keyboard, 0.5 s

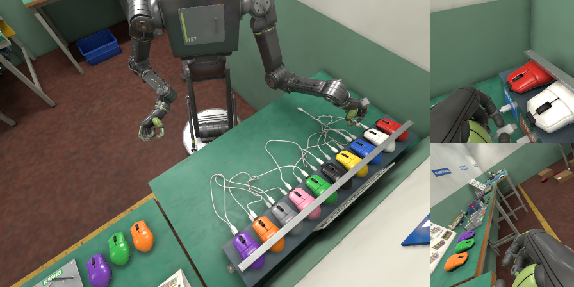R -300 753 434, 25 35 -90, -97 1 -26, 10, tips 18 29 106, 18 64 107, 6 43 74, -10 40 66, -22 39 60. L 543 750 490, 26 88 -40, -86 2 -51, 3, tips 18 -33 107, 18 -57 108, 7 -45 63, -10 -43 56, -22 -42 51. Base. Camera 855, -5 87 48, 100 5 0

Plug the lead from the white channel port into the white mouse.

L> a14 r22 w21 x3
